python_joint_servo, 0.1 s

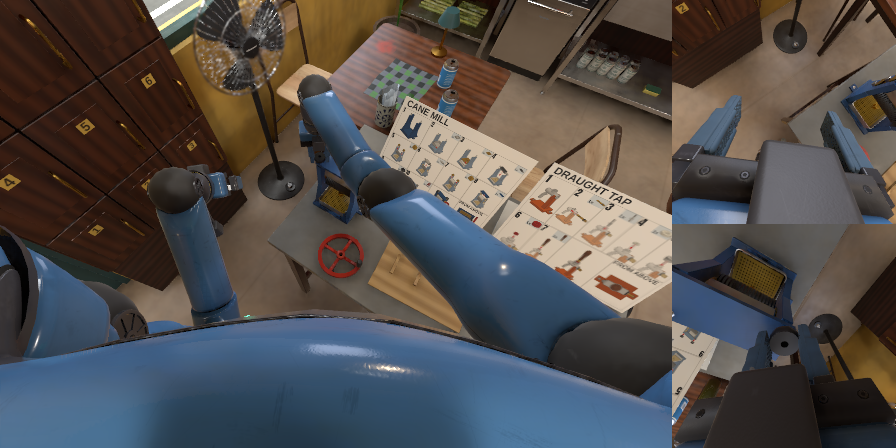R joints -29 53 38 0 -91 -159, 630 91 1024, 0 0 -100, -15 99 0, 33. L joints 15 -5 142 0 -102 0, 445 314 1125, 55 15 -82, 26 -97 0, 94. Torso joints 804. Base. Camera 91 5 1708, 43 3 -90, 7 -100 0
right.servo_j([-0.507, 0.923, 0.667, 0.003, -1.591, -2.781])
right.gripper.move(0.033)
left.servo_j([0.261, -0.089, 2.471, -0.002, -1.773, 0.001])
left.gripper.move(0.094)
torso.move(0.804)
base.move(0.000, 0.000, 0.000)

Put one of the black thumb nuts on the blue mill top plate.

right.servo_j([-0.507, 0.937, 0.612, 0.003, -1.551, -2.747])
right.gripper.move(0.000)
left.servo_j([0.262, -0.088, 2.469, -0.001, -1.773, 0.000])
